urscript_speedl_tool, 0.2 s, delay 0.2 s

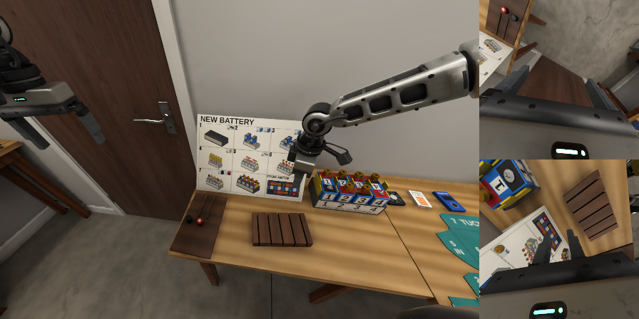R 181 385 328, 1 100 0, -40 0 -92, 31. L -393 218 305, 0 100 0, -98 0 -17, 110. Base. Camera 539, 0 67 74, 100 0 0

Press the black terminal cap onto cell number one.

speedl(in_tool([-0.239, 0.105, 0.042, 0.00, 0.00, -0.71]), a=5) # right
rq_move(184) # right
speedl(in_tool([0.000, 0.000, 0.000, 0.00, 0.00, 0.00]), a=5) # left
rq_move(0) # left
set_base([0.000, 0.000, 0.00])
